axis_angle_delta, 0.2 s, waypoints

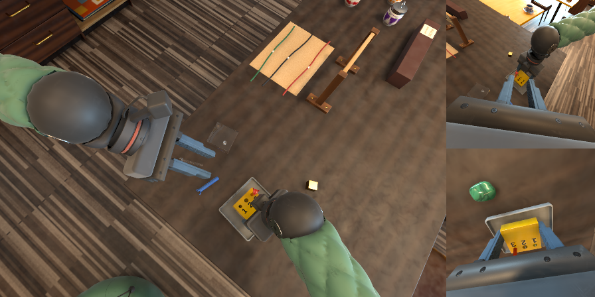R 757 -24 29, 1 17 -99, -100 5 0, 69. L 709 115 249, 44 -67 -60, -83 -55 0, 28. Camera 634 28 642, 28 20 -94, 70 -71 6

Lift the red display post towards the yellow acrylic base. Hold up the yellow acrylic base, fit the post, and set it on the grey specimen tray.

right position: 0.1 0.0 -0.4; gripper: 6.0
left position: 0.0 0.0 0.0
